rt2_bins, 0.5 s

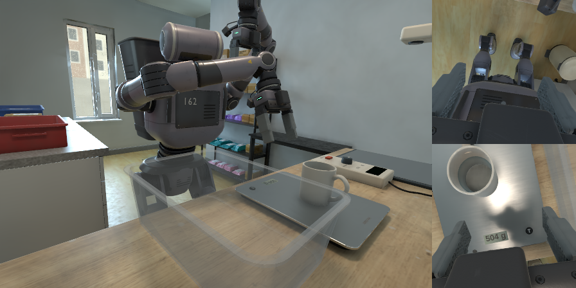R 561 -29 182, 43 -4 -90, -5 -100 2, 94. L 338 50 373, 0 0 -100, 0 -100 0, 94. Camera 889 -540 292, -74 63 -23, 64 76 4

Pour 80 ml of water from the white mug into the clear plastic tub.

0 158 166 111 129 120 120 0 128 128 128 128 128 128 0
